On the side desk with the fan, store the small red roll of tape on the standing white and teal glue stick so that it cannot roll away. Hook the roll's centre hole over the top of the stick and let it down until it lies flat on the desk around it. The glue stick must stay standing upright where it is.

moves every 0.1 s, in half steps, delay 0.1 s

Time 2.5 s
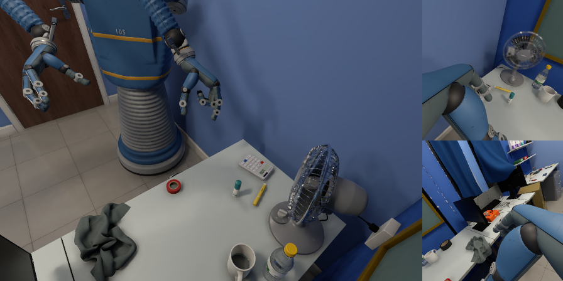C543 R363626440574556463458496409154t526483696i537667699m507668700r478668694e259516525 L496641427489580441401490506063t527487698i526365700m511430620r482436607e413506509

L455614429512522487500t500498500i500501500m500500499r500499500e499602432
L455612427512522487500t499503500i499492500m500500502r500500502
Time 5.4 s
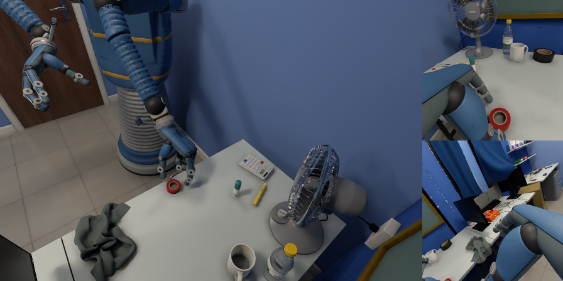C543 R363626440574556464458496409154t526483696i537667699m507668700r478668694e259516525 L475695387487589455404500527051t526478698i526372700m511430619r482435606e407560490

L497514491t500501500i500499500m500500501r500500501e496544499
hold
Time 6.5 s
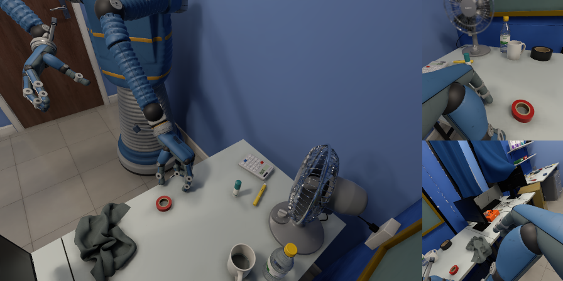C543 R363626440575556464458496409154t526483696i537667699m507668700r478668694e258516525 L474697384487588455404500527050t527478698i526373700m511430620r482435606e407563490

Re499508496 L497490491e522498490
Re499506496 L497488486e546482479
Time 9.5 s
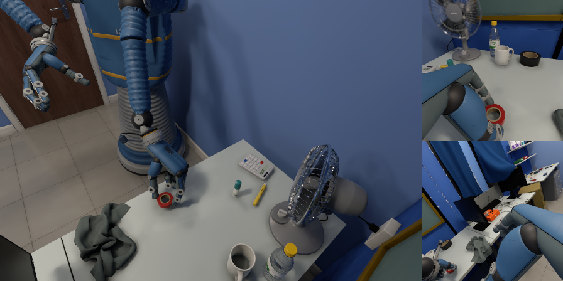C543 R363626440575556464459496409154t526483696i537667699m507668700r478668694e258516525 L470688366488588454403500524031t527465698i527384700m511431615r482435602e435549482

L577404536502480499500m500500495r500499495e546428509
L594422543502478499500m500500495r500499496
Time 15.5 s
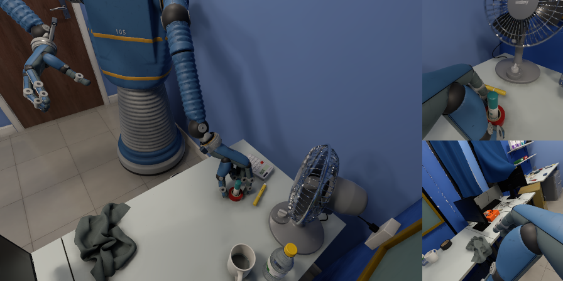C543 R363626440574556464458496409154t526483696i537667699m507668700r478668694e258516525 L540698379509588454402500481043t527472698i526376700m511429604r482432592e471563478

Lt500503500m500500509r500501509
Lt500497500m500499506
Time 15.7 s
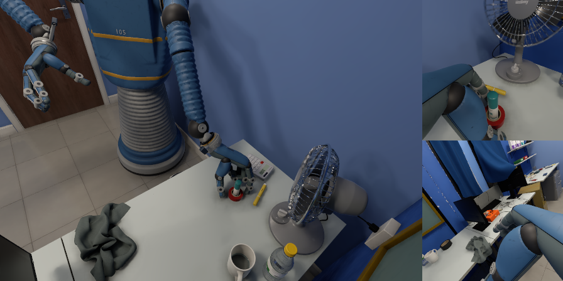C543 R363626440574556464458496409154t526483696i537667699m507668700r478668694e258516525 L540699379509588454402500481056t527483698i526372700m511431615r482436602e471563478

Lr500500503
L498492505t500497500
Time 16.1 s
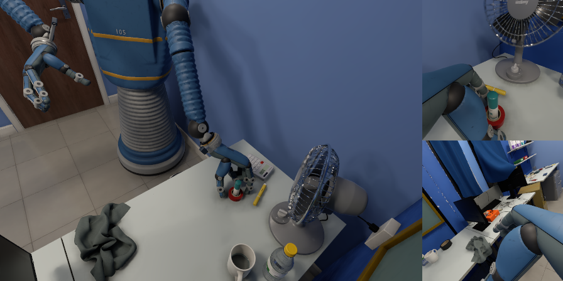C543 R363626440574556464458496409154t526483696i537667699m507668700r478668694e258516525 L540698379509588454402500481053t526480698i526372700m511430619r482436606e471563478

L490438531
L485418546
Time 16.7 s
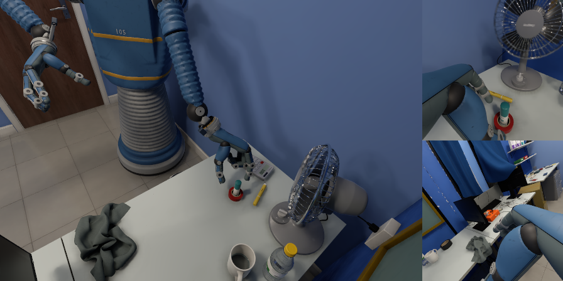C543 R363626440575556464458496409154t526483696i537667699m507668700r478668694e258516525 L537680390508588452402499481052t526479698i526372700m511430619r482436606e459538482

L471406587e455408533
L474420577e467424531
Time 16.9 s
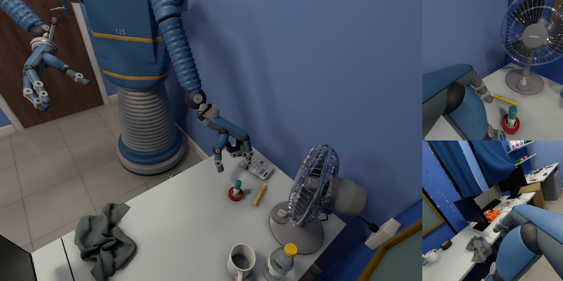C543 R363626440575556464459496409154t526483696i537667699m507668700r478668694e258516525 L535673396508587452402499481052t526479698i526372700m511430619r482436606e455533483

L480440558e483444525
L485458541e498462518
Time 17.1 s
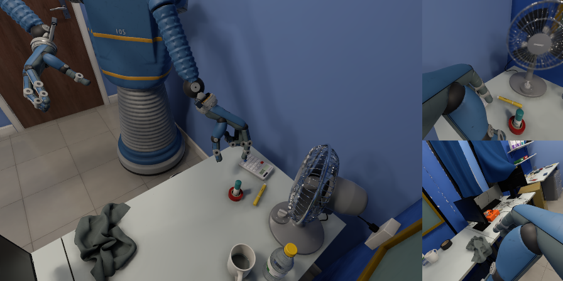C543 R363626440575556464459496409154t526483696i537667699m507668700r478668694e258516525 L533666403509587452402499481052t526479698i526372700m511430619r482436606e449526486

L492478524
hold
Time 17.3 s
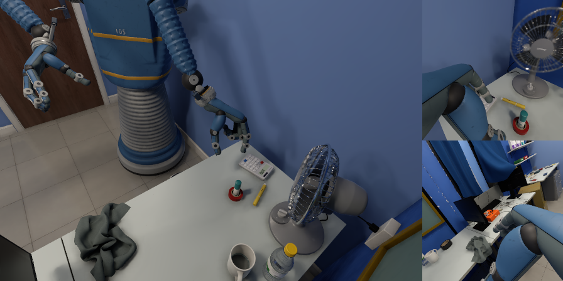C543 R363626440575556464458496409154t526483696i537667699m507668700r478668694e258516525 L531661407509588453402500481052t526479698i526372700m511430619r482436606e446521489

hold
hold
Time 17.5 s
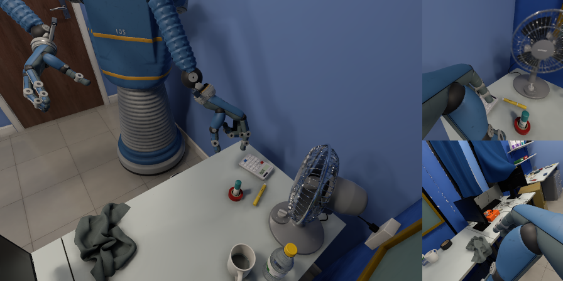C543 R363626440575556464458496409154t526483696i537667699m507668700r478668694e258516525 L531661408509588453402500481052t526479698i526372700m511430619r482436606e446520489

hold
hold
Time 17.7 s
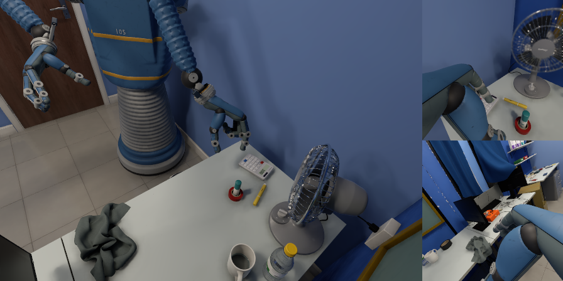C543 R363626440574556464458496409154t526483696i537667699m507668700r478668694e258516525 L531661408509588454402500481052t526479698i526372700m511430619r482436606e447520489

hold
hold
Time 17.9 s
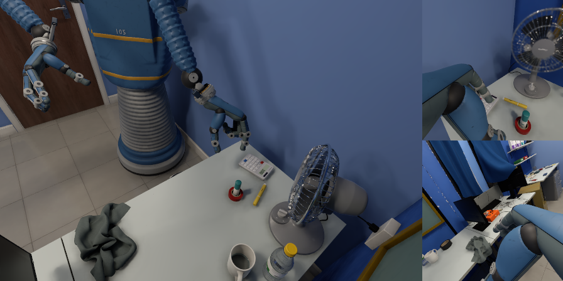C543 R363626440574556464458496409154t526483696i537667699m507668700r478668694e258516525 L531661408509588454402500481052t526479698i526372700m511430619r482436606e447520489

hold
hold
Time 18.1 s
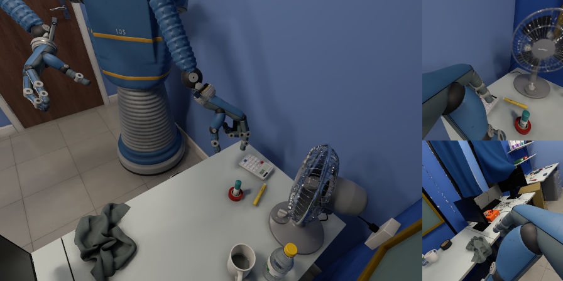C543 R363626440574556464458496409154t526483696i537667699m507668700r478668694e258516525 L531661408509588454402500481052t526479698i526372700m511430619r482436606e447520489

hold
hold
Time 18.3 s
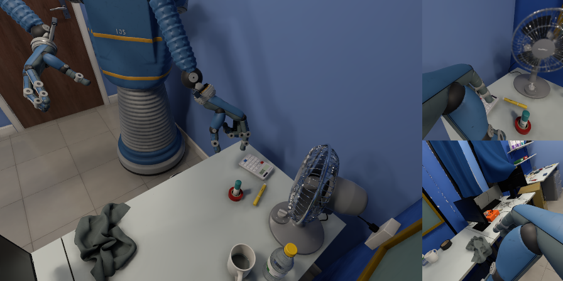C543 R363626440574556464458496409154t526483696i537667699m507668700r478668694e258516525 L531661408509588454402500481052t526479698i526372700m511430619r482436606e447520489

hold
hold
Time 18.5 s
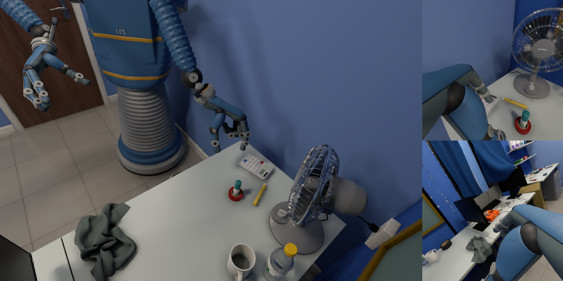C543 R363626440574556464458496409154t526483696i537667699m507668700r478668694e258516525 L531661408509588454402500481052t526479698i526372700m511430619r482436606e447520489

done
